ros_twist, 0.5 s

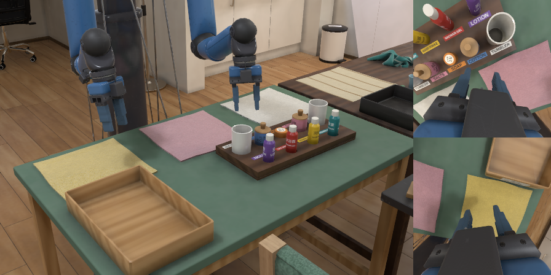R 389 -277 899, 24 3 -97, 43 -90 8, 50. L 484 114 882, 21 -8 -97, -59 -81 -6, 50. Base. Camera 1490 -761 1458, -72 52 -46, 59 81 -1

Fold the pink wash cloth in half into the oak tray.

right_twist: {linear: {x: -0.029, y: 0.105, z: -0.045}, angular: {x: -0.11, y: 0.13, z: 0.66}}
right_gripper: {position: 0.050}
left_twist: {linear: {x: -0.081, y: -0.002, z: -0.037}, angular: {x: 0.11, y: 0.10, z: -0.59}}
left_gripper: {position: 0.050}
cmd_vel: {linear: {x: 0.000, y: 0.000}, angular: {z: 0.000}}
